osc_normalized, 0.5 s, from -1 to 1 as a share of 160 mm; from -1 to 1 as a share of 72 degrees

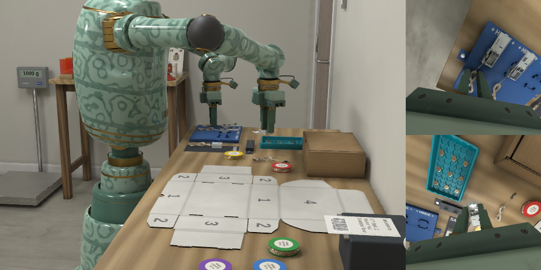R 505 -176 896, 0 0 -100, 59 -81 0, 22. L 307 93 847, 4 -1 -100, 28 -96 2, 17. Base. Camera 517 -1730 1252, -13 96 -24, 99 13 0

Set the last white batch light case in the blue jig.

[-0.242, 0.201, -0.002, -0.008, -0.004, 0.519, 0.74, 0.000, 0.000, 0.000, 0.000, 0.000, 0.000, 1.00, 0.000, 0.000, 0.000]
